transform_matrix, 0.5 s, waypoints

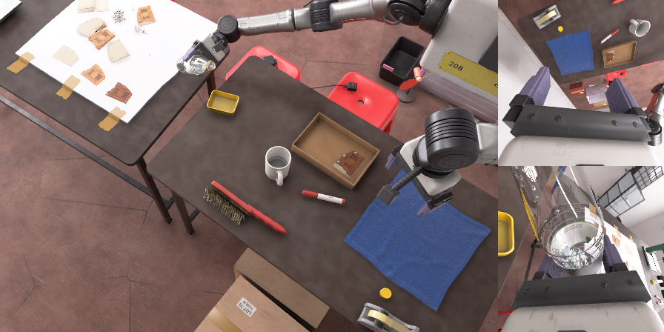R 280 -799 107, 92 -24 -32, 9 -66 75, 60. L 541 -30 580, 1 -1 -100, -51 -86 1, 94. Camera 991 -92 1359, -36 -24 -90, -56 83 0
right matrix: 0.389 0.090 0.917 0.280 0.716 -0.656 -0.239 -0.799 0.580 0.749 -0.320 0.107; gripper: 0.060
left matrix: 0.862 -0.507 0.005 0.541 -0.507 -0.862 -0.015 -0.030 0.012 0.010 -1.000 0.580; gripper: 0.094

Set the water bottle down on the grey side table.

right matrix: 0.379 0.079 0.922 0.280 0.666 -0.715 -0.213 -0.798 0.643 0.695 -0.323 0.113; gripper: 0.057
left matrix: 0.862 -0.507 0.006 0.541 -0.507 -0.862 -0.014 -0.030 0.012 0.009 -1.000 0.580
